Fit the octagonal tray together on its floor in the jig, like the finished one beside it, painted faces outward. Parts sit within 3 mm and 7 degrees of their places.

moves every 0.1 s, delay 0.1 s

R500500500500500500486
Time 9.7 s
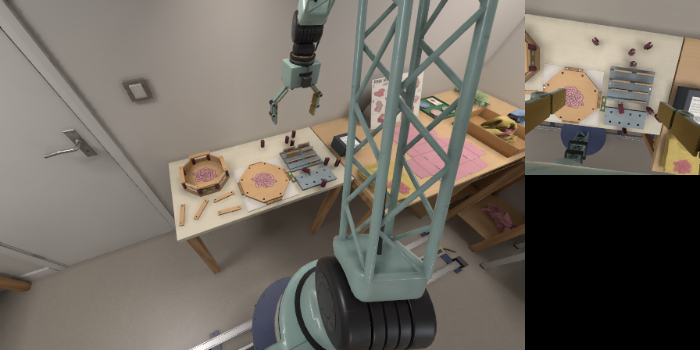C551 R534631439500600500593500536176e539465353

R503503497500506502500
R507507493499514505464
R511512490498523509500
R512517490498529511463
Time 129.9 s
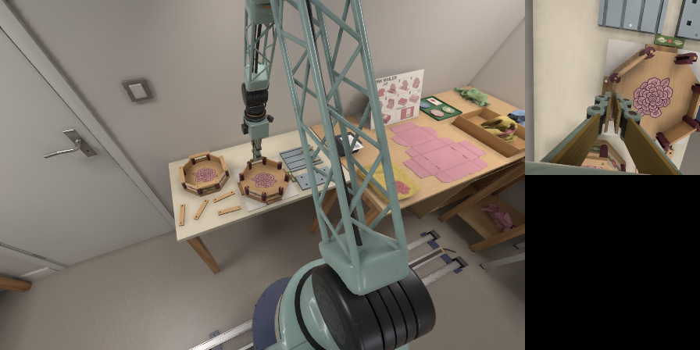C551 R492680426500600500536500407005e507490376

R500519500
R500518500
R500515500
R500512500
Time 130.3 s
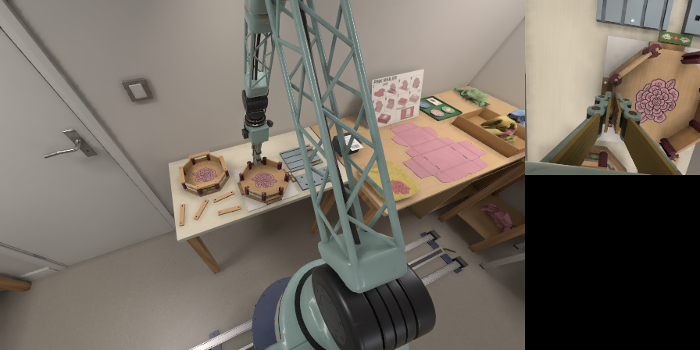C551 R492687426500600500536500407005e506495380

R500508500
R500505500
hold
hold
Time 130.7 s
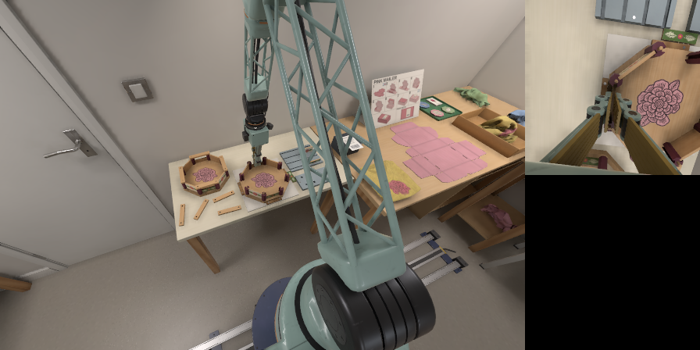C551 R492689426500600500536500407005e506496382

R500501500500500500514
hold
hold
hold
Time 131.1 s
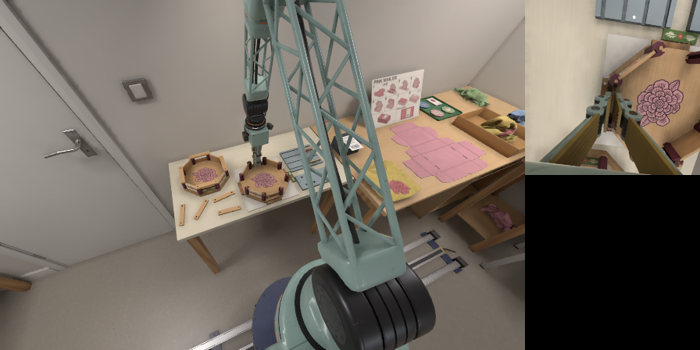C551 R492690426500600500536500407019e506496382

hold
hold
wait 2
R500484500
R503469501
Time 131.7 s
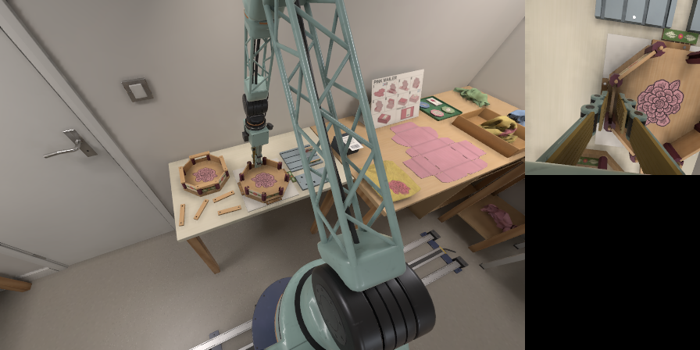C551 R492689426500600500536500407020e506495381

R515460505
R529466512500500500503
R542478517
R550489519499500500505
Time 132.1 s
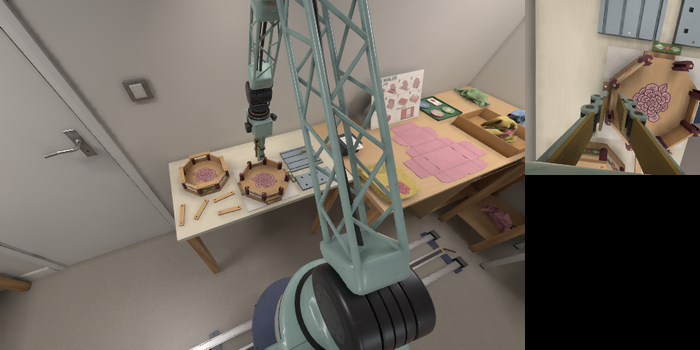C551 R499675429500600501536501407022e516486375

R554501522
R555504521
R554505521
R553506521
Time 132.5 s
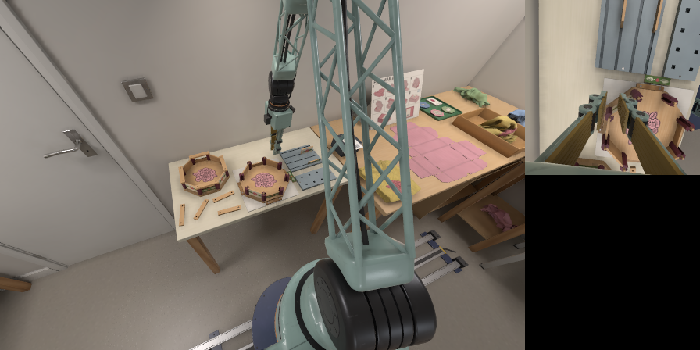C551 R524674438499600499536500407025e531488380

R554507521
R554506521
R553506521
R550507520
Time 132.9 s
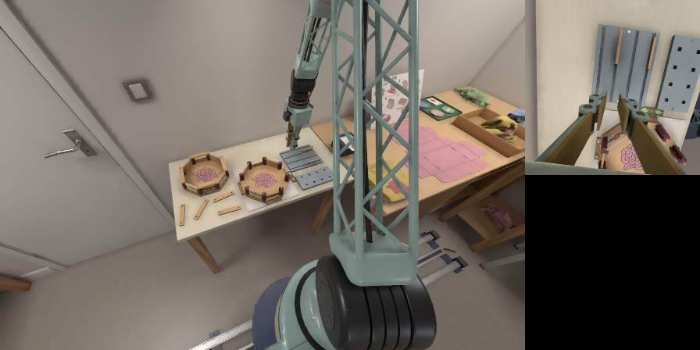C551 R543676446498600499536500407025e546492384

R544508518
R537509515
R527510510
R518510507
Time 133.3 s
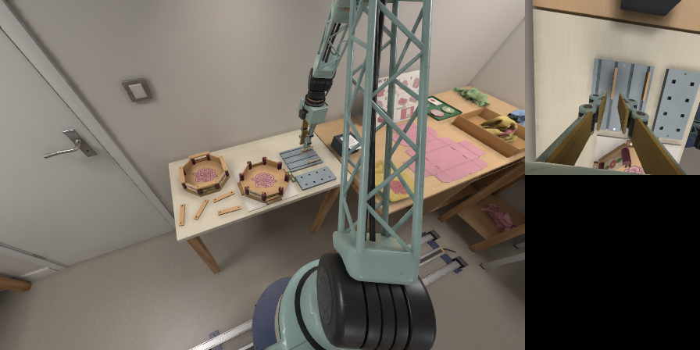C551 R560680453498600499536500407025e556498388

R509506503
hold
hold
R499500500
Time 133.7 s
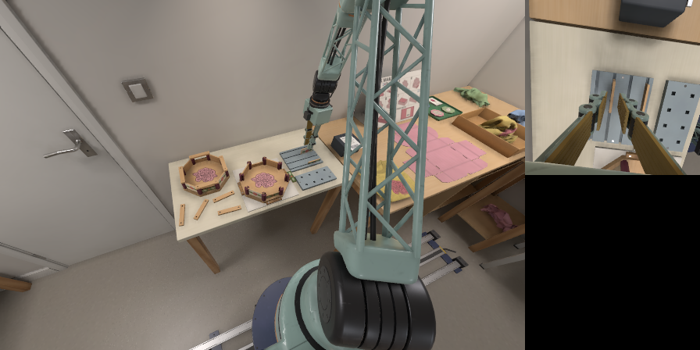C551 R563682454499600500536500407025e557499389

R499502500
R499512500
R500522500
R500524501
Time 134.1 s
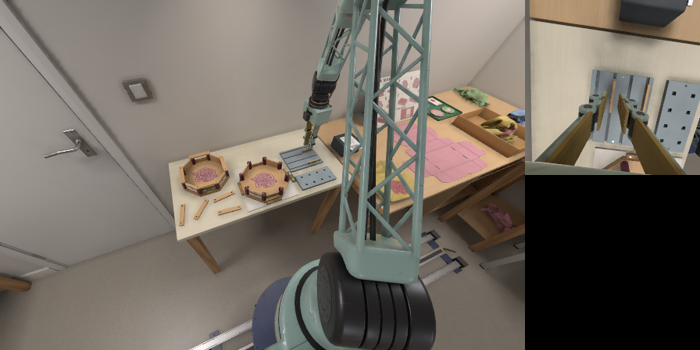C551 R563685454500600500536500407025e557502391

R500517500
R500508500
hold
hold
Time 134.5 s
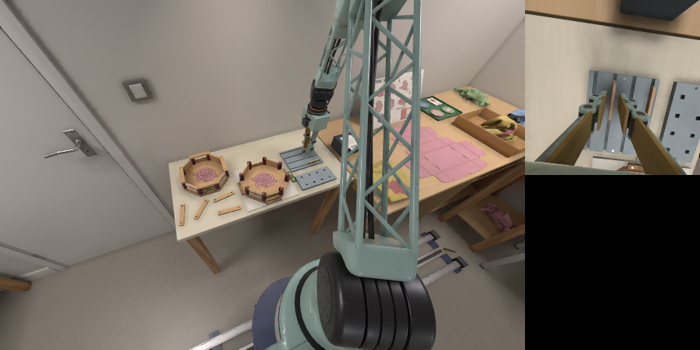C551 R563691454500600500536500407025e557505394

R500500500500500500475
hold
hold
hold
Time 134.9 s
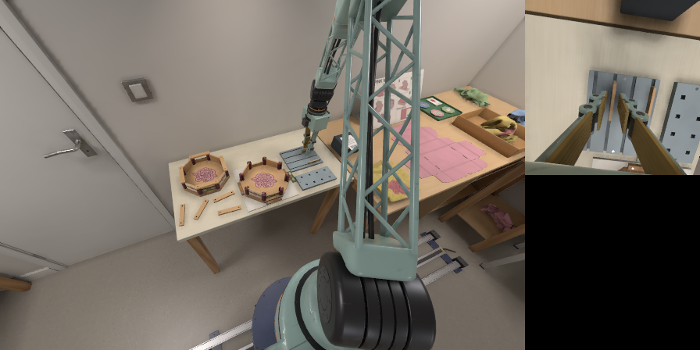C551 R563691454500600500536500407015e557505394

hold
hold
hold
hold
R498488497500499500500
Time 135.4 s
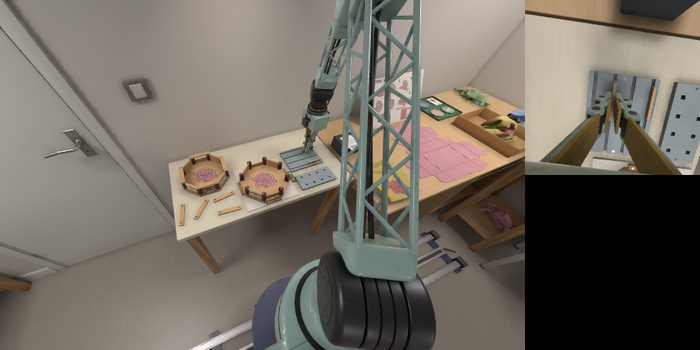C551 R563691454500600500536500407005e557505394

R495476492500498500500
R487470479500494500500
R480475466500489500500
R474481456499486500500
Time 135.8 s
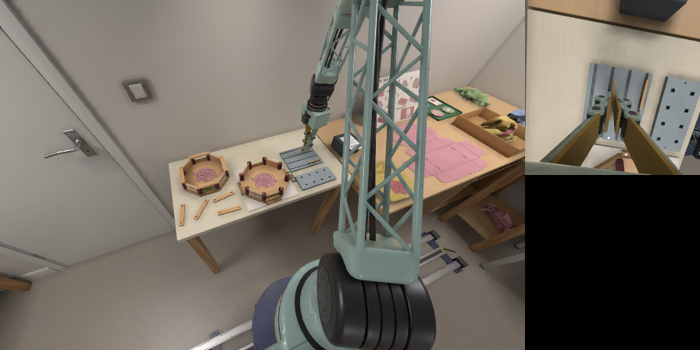C551 R558681446500600501544501410005e554494385

R472483453499484500500
R471487452498482500500
R472487452497481500500
R472488452497481501500
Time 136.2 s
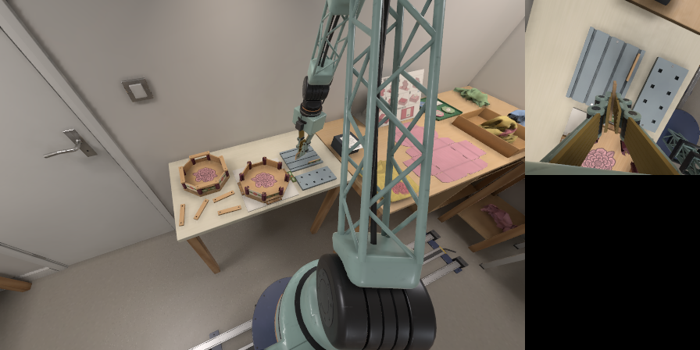C551 R547675427501600503565501424005e545483375

R471489452497481501500
R471489452497482501500
R471489452497482501500
R473492453498484501500
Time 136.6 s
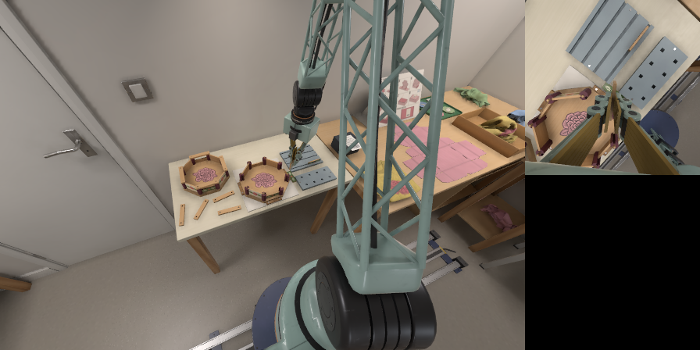C551 R535670407501600502582500443005e537474365

R474497456498486501500
R479506464498489501500
R484513474497492500500
R492516486498495500500
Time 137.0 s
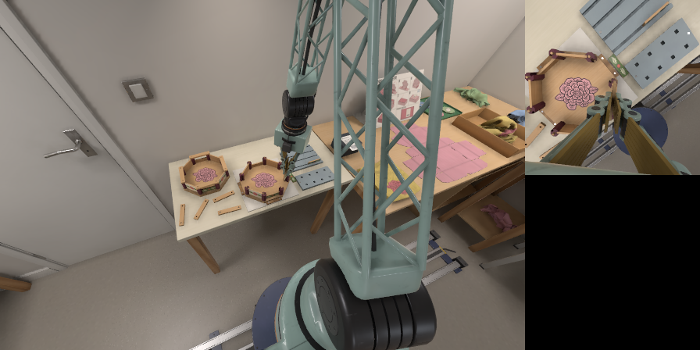C551 R526671392501600501590500457005e530472362

R497515495
R500509499499499501500
hold
hold
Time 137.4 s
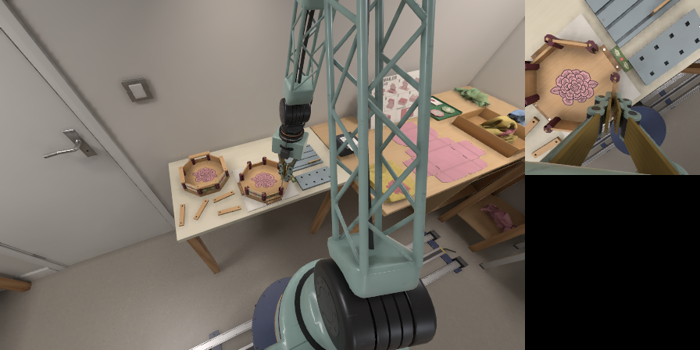C551 R525675391500600500591500460005e529475366

R500500500
hold
R500501499
R500502500
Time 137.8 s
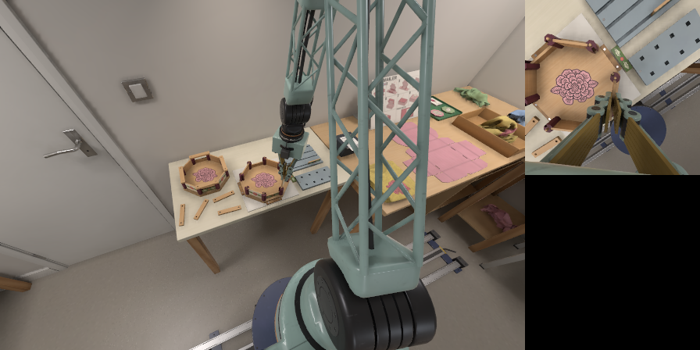C551 R525675391500600500591500459005e529475366

R500503500
R500503500
R500503500
R500503500
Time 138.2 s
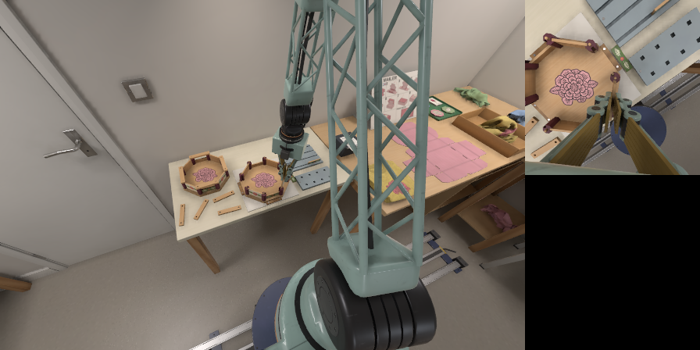C551 R525677391500600500591500459005e529476367

hold
R500501500
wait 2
R500507500
R500514500
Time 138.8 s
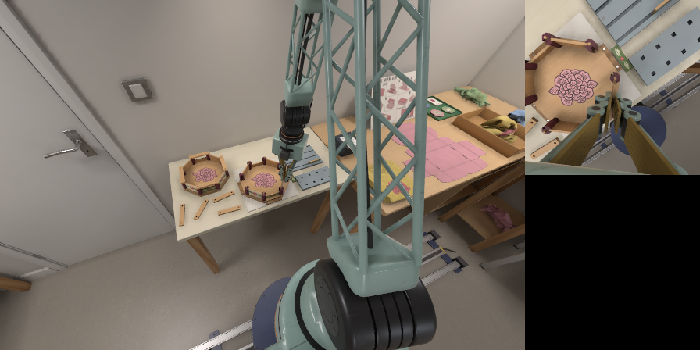C551 R525677391500600500591500459005e529477368

R500518500
R500516499
R500514500
R500512500
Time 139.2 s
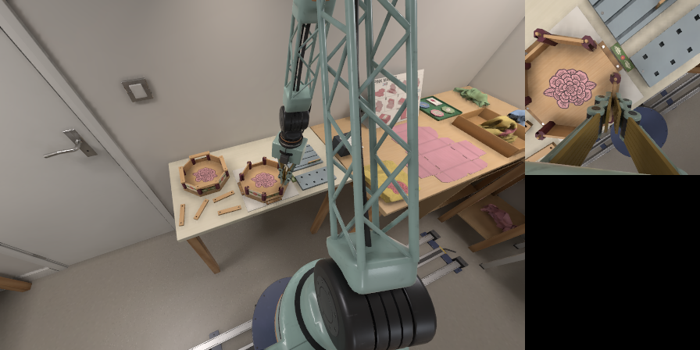C551 R525685391500600500591500459005e528483374

R500508500
R500505500
R500502500
hold
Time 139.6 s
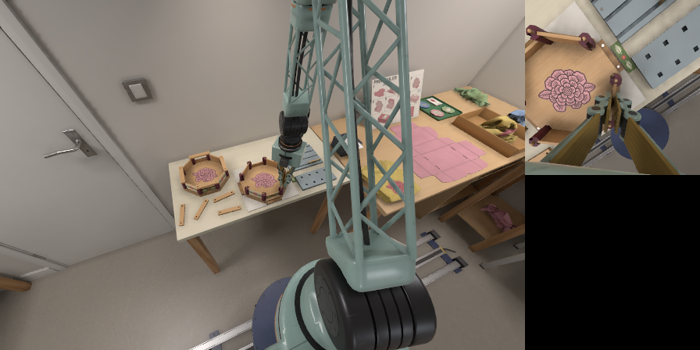C551 R525687391500600500591500459005e527485377

hold
R500500500500500500514
hold
hold
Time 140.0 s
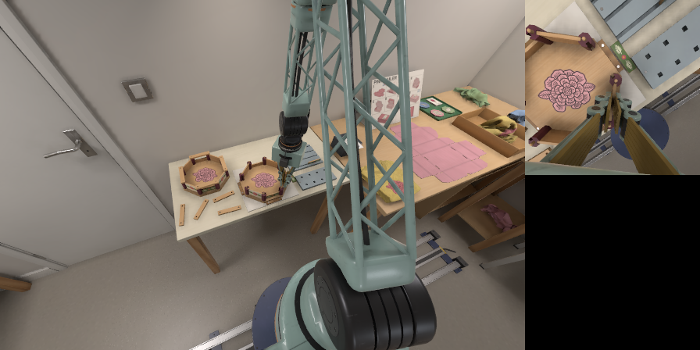C551 R525687391500600500591500459010e527485377

hold
hold
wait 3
R501484501
R503468503500501500500
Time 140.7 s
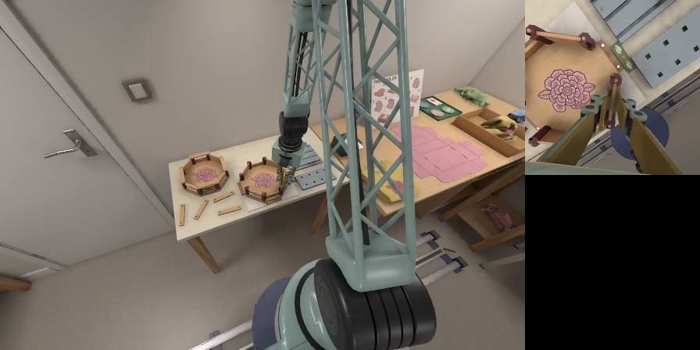C551 R525687391500600500591500459020e528484375

R515462513500506500500
R527470527500512500504
R538482537499516500500
R542490540500518500506
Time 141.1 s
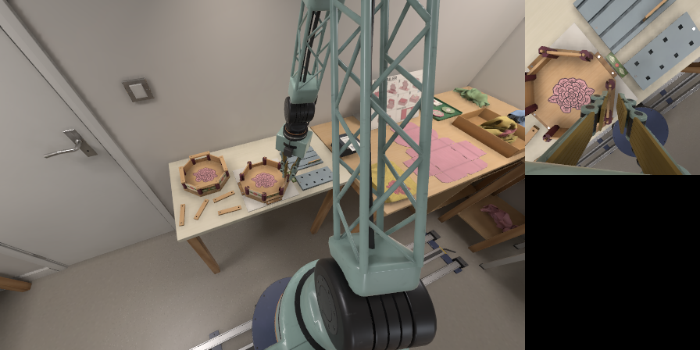C551 R533673398500600500586500450020e537475366

R543499541500520500500
R544502541500521499500
R544503541501522498500
R544506542501522498500
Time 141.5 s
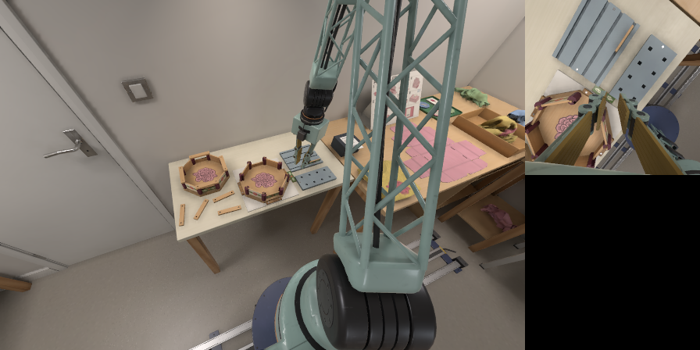C551 R550672414499600499569500428026e550479371

R542510540501521498500
R539516537501519498500
R531524530502515498500
R522528520502512498500
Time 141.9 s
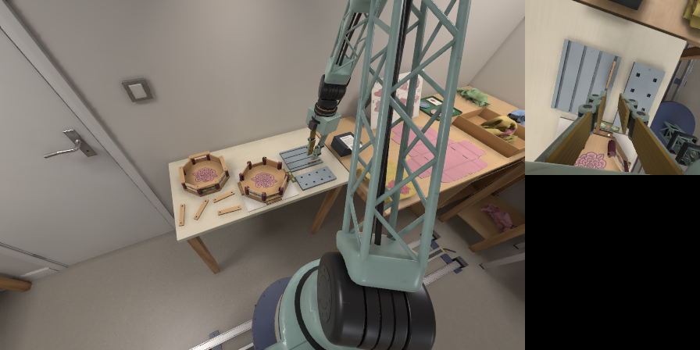C551 R566677430499600498546499411026e561488379

R512528511502508499500
R506523506502505499500
R502513502
R500506500502501499500
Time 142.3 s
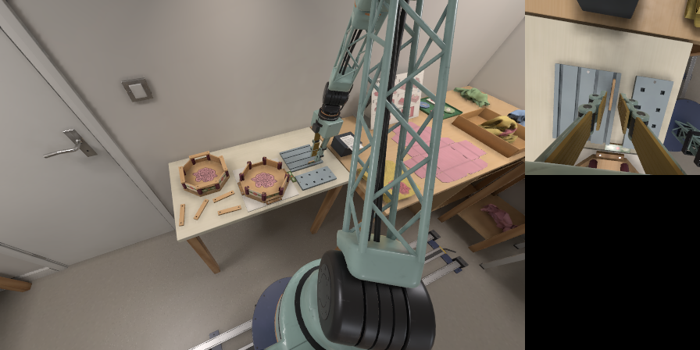C551 R571687434499600499536499407026e564496385

hold
hold
R500507500
R500514500
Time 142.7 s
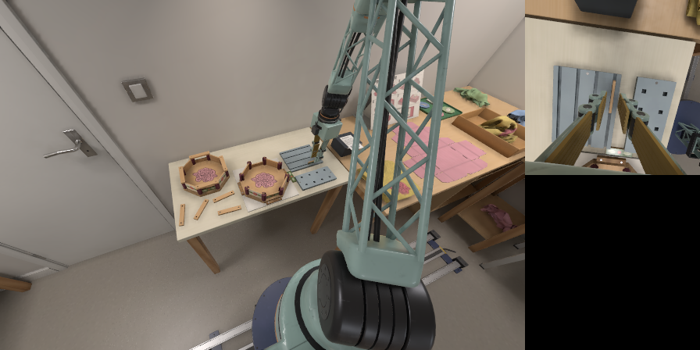C551 R571688434500600500536501407026e564496386

R500517500
R499512500
hold
R500502500
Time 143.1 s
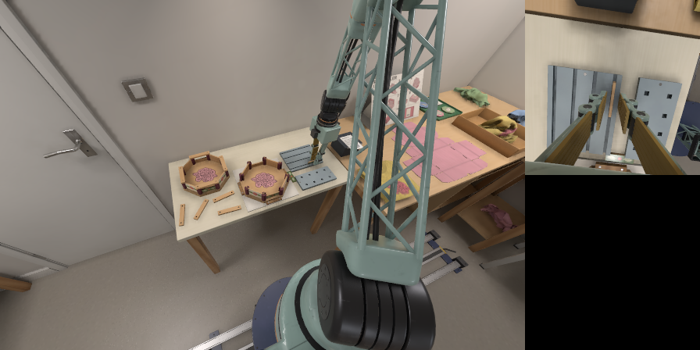C551 R571693434500600500536500407026e564500389

hold
R500500500500500500474
hold
R500500500
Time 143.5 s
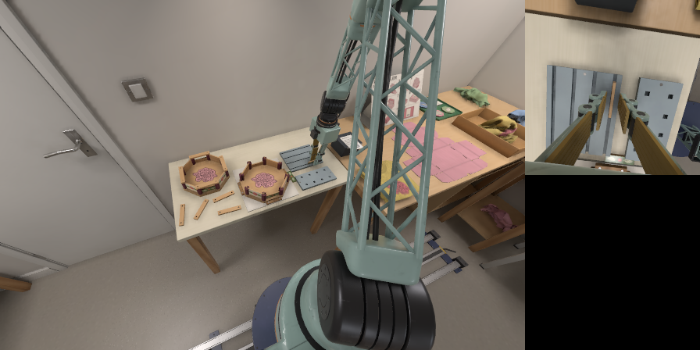C551 R571693434500600500536500407025e564500389

hold
hold
hold
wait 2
R497489499500498500500
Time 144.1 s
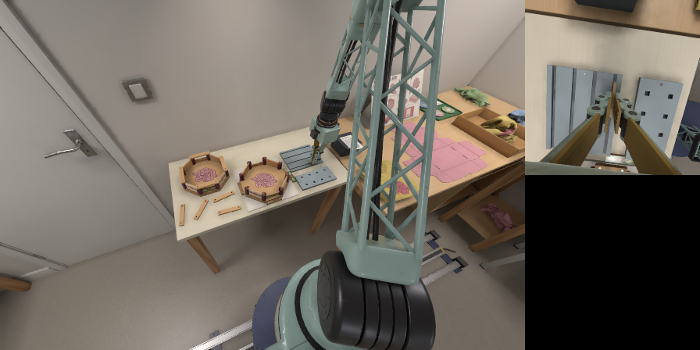C551 R571693434500600500536500407005e564500389

R493477496500493500500
R480471489500482499500
R469475484499470500500
R462482481499463500500
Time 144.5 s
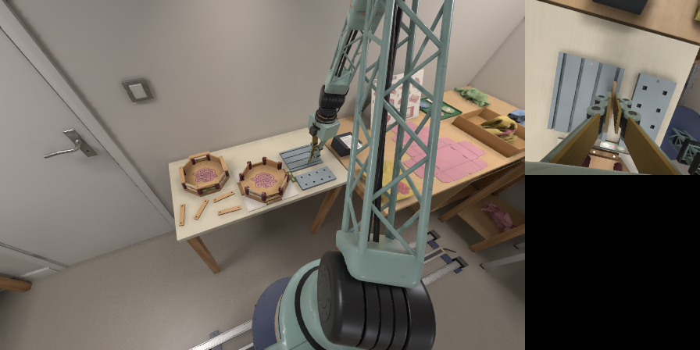C551 R564684431500600501557501418005e558491382

R463486480499461500500
R464490481499461500500
R465491482498461501500
R465491482498461501500
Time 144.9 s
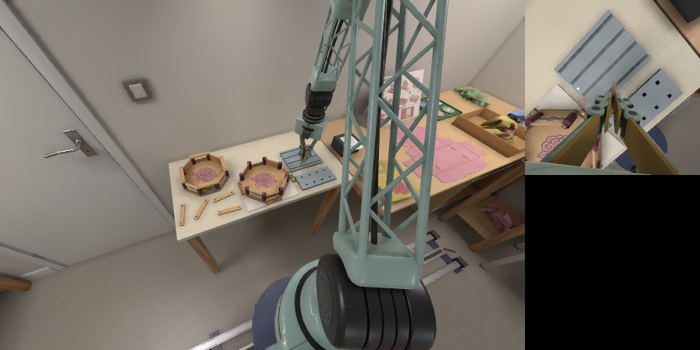C551 R549678423501600501592499461005e547485377

R465492482499461501500
R464493481499463501500
R465493482499466501500
R467495483499471501500
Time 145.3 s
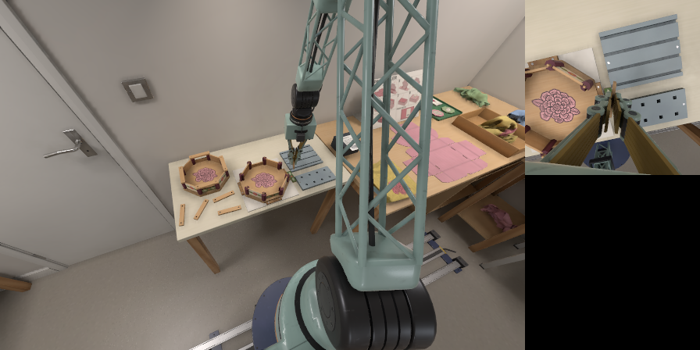C551 R535675415501600501599499513005e536480372

R472499485499477501500
R481505490499486501500
R491508495499493501500
R497507499
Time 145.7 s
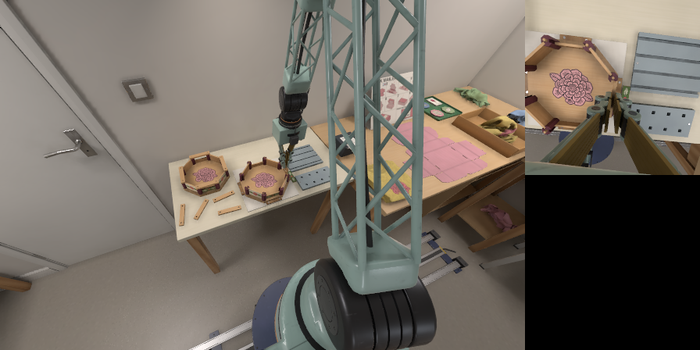C551 R526676411501600501593499536005e530480372

hold
hold
R500502500
R500504500
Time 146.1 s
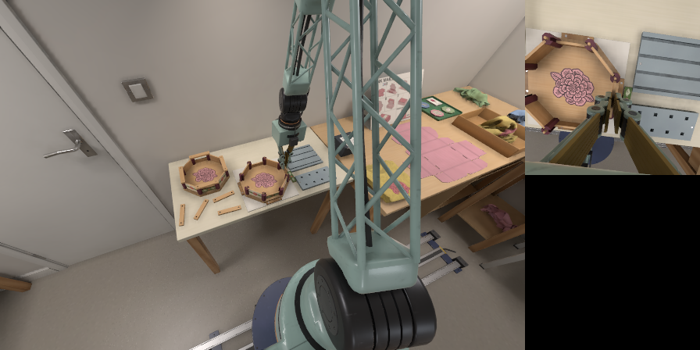C551 R526677411500600500593500536005e530481373

R500505500
R500503500
R500503500
R500503500
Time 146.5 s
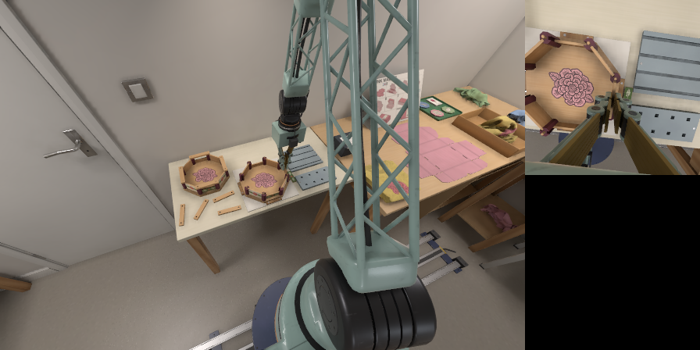C551 R526679411500600500593500536005e530482374

hold
R500501500
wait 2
R500507500
R500514500
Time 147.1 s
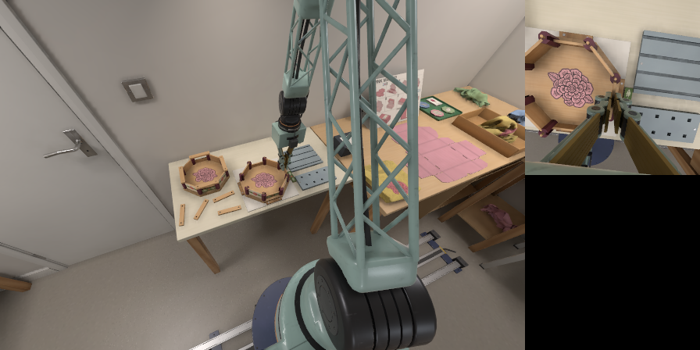C551 R526680411500600500593500536005e530483375

R500519500
R500517500
R500514500
R500512500
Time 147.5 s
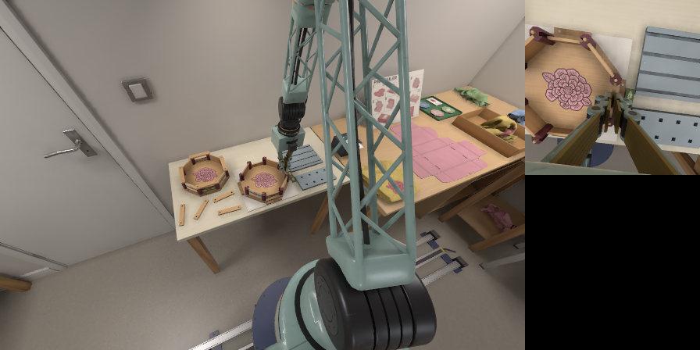C551 R526687411500600500593500536005e529489380

R500508500
R500504500
R500502500
hold
